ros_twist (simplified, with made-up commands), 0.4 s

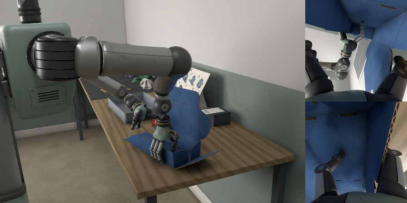R 509 -14 839, 3 0 -100, -99 -14 -3, 58, tips 0 -38 145, 23 37 147, 0 38 147, -23 38 147. L 538 139 933, -3 -97 -23, 98 2 -18, 126, tips 0 100 126, 23 -101 130, 0 -99 130, -23 -102 129. Base. Camera -84 -971 1425, 47 83 -29, 86 -50 -5

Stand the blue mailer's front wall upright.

right_twist: {linear: {x: 0.000, y: 0.000, z: 0.000}, angular: {x: 0.00, y: 0.00, z: 0.00}}
right_gripper: {position: 0.064}
right_thumb: {thumb_x: 0.000, thumb_y: -0.002, thumb_z: 0.000}
right_index: {index_x: 0.000, index_y: 0.000, index_z: 0.000}
right_middle: {middle_x: 0.000, middle_y: 0.000, middle_z: 0.000}
right_ring: {ring_x: 0.000, ring_y: 0.000, ring_z: 0.000}
left_twist: {linear: {x: -0.018, y: -0.020, z: 0.001}, angular: {x: -0.01, y: 0.01, z: 0.07}}
left_gripper: {position: 0.126}
left_thumb: {thumb_x: 0.000, thumb_y: 0.003, thumb_z: -0.002}
left_index: {index_x: 0.000, index_y: 0.000, index_z: 0.000}
left_middle: {middle_x: 0.000, middle_y: 0.000, middle_z: 0.000}
left_ring: {ring_x: 0.000, ring_y: 0.000, ring_z: 0.000}
cmd_vel: {linear: {x: 0.000, y: 0.000}, angular: {z: 0.002}}
